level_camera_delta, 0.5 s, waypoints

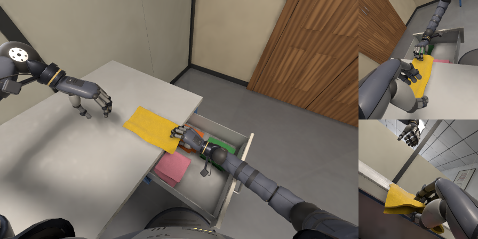R -22 593 352, -73 54 42, -47 -84 27, 22, tips 15 29 123, 21 64 125, 4 68 125, -12 64 122, -28 66 109. L -282 379 320, 3 99 -13, -99 1 -17, 40, tips 15 -19 124, 21 -74 125, 4 -75 125, -13 -75 122, -28 -77 109. Base. Head 2 52. Camera 1397, 0 79 62, 100 0 0

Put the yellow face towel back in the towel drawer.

R504496497500500500478t503530489i500482494m500489498r500494500l500494500 L500500500t500500500i500500500m500500500l500500500
